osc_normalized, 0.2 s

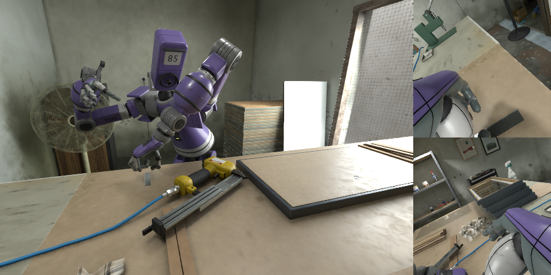R 430 -23 282, -15 83 -54, 98 20 4, 96, tips 15 -12 123, 21 106 124, 4 106 125, -13 107 122. L 444 170 31, -1 -2 -100, -72 70 0, 17, tips 17 -25 107, 17 -69 108, 6 -43 74, -10 -40 66. Camera 904 673 359, -84 -46 -29, -48 88 0

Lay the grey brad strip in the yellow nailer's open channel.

[0.000, 0.000, 0.000, 0.000, 0.000, 0.000, -1.00, 0.000, 0.000, 0.000, 0.000, 0.000, 0.000, 0.000, 0.000, 0.000, 0.000, 0.000, 0.000, -0.003, -0.002, -0.040, 0.000, 0.000, 0.000, 0.65, 0.000, 0.000, 0.000, 0.000, 0.000, 0.000, 0.000, 0.000, 0.000, 0.000, 0.000, 0.000]
